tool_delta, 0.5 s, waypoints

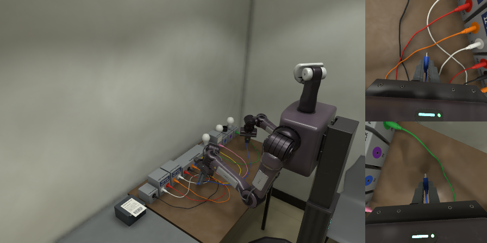R 452 1059 1700, 8 94 33, 98 -1 -21, 10. L 92 1054 1253, -32 93 -17, -44 1 90, 10. Base. Camera 1132, 0 47 88, 100 1 0

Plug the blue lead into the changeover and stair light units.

R499445494526500433490 L442587473473499570490 B501500499
